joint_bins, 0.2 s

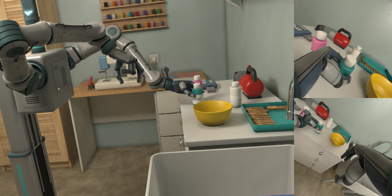R joints 150 53 55 128 66 83 -131, 466 -125 1082, 1 0 -100, 100 -4 1, 55, tips 15 13 122, 24 83 123, 7 82 123, -9 32 78, -19 32 71. L joints 116 22 30 91 -3 45 19, 736 115 937, 66 -62 -44, -68 -73 1, 42, tips 15 -16 122, 21 -73 123, 4 -74 123, -13 -72 119, -27 -68 108. Torso joints 782. Camera 678 -1226 1317, -13 95 -27, 99 11 -11

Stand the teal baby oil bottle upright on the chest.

128 128 128 128 128 128 128 150 128 128 128 128 128 128 128 128 128 128 128 128 128 128 128 114 155 145 120 72 84 150 75 128 128 128 128 128 128 128 128 128 128 128 128 128 128 128 128
